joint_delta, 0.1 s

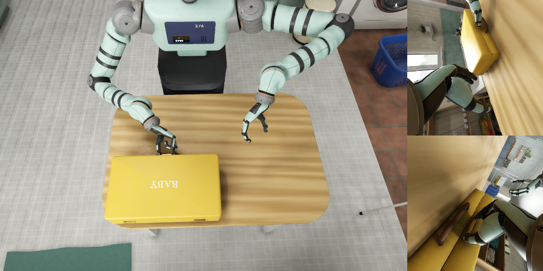R joints 29 39 -31 119 37 -45 -44, 542 -97 60, 91 0 -40, 0 100 0, 22, tips 12 15 105, 12 61 105, 5 38 52. L joints 85 89 -74 132 64 -51 23, 516 228 167, 55 29 -79, -46 89 0, 61, tips 13 -2 105, 18 -76 106, 3 -76 105. Torso joints 191. Base. Camera 937 28 981, -46 2 -89, 2 100 1

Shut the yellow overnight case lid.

R499500499498500502499485t501522495i503480494m500500501 L500500500500500500500501t500500500i500500500m500500500 B500500500
